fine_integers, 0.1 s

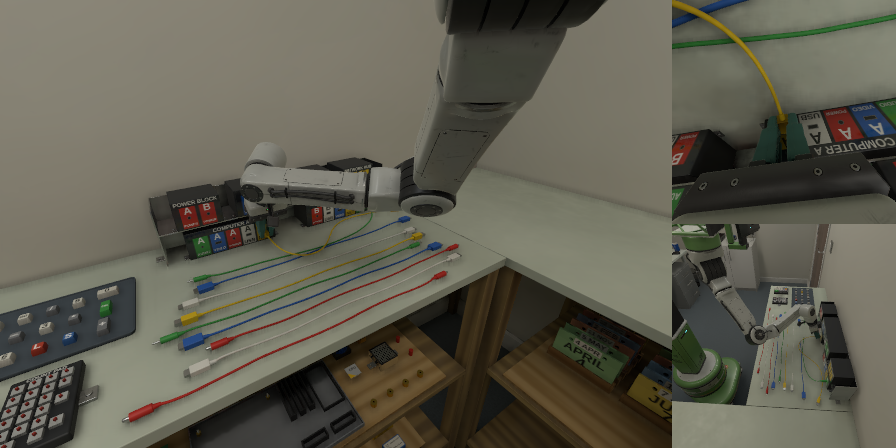R 899 47 41, 41 0 -91, 0 100 0, 14. Base. Camera 167 245 419, 78 -44 -45, -51 -86 -3
89859,4748,4078,6,27189,-16,1370,0,0,0

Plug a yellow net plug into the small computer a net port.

91068,4717,4044,-17,27034,27,8,17,2,1
